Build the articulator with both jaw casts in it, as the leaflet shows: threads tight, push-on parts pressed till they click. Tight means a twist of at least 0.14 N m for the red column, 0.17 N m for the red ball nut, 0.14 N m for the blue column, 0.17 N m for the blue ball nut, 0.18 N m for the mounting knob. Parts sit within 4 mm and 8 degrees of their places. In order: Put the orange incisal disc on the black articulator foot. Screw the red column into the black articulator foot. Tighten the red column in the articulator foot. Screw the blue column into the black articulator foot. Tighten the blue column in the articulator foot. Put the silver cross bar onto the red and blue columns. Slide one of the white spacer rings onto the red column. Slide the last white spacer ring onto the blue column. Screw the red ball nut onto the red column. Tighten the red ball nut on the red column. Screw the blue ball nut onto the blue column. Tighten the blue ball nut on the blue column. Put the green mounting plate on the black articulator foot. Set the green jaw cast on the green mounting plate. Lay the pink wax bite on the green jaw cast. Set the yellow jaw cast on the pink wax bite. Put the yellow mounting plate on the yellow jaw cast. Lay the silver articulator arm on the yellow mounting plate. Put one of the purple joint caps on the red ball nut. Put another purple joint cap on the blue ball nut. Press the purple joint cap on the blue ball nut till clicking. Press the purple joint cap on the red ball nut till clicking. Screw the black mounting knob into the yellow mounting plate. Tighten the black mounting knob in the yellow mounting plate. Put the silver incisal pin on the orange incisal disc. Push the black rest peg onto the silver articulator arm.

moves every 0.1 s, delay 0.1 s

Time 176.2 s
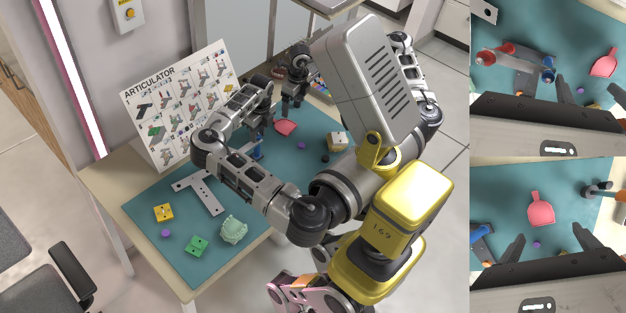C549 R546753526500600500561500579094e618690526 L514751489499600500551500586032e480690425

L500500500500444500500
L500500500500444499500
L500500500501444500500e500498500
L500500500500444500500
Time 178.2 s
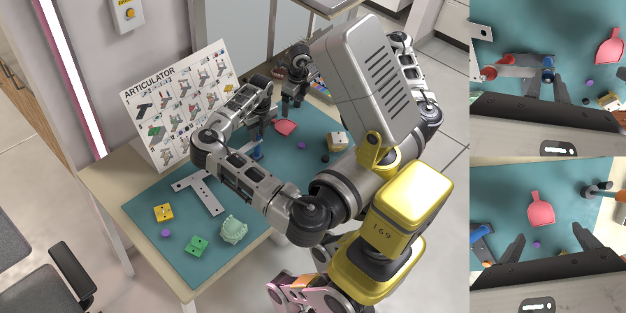C549 R546753526500600500561500579094e618690526 L514751489500600500594500535023e480691425

L500500499500556500500
L500500499500556500500
L499500499499556500500e501499501
L499500499499556500500
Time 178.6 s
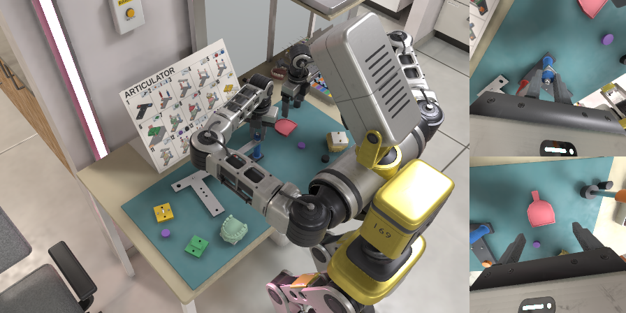C549 R546753526500600500561500579094e618690526 L514751489500600500583500444023e480691425

L499500499500556500500
L499500499500556500500e499500499
L499500499500555501500
L499500499500555501500
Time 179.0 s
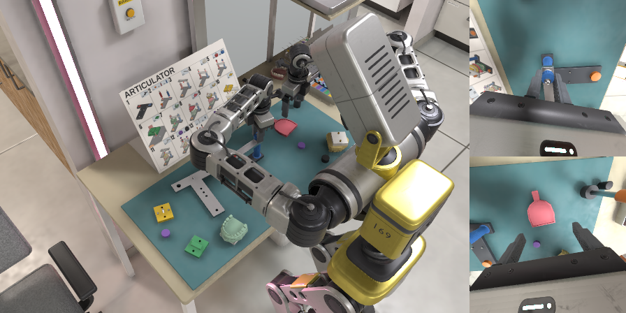C549 R546753526500600500561500579094e618690526 L514751489500600500524500403023e480692425

L499500499500556500500
L499500500500556500500e500500500
L499500500500556501500
L499500500500556501500
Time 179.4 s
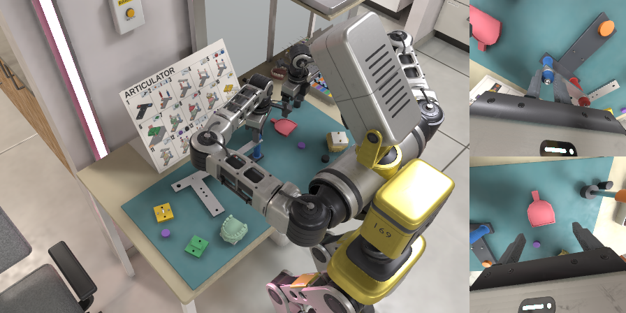C549 R546753526500600500561500579094e618689526 L514751489500600500444500417023e480693425

Re500501500 L499500500500556500500e500499500
L499500500500556500500
L499501500500556500500
L499500500500556500500
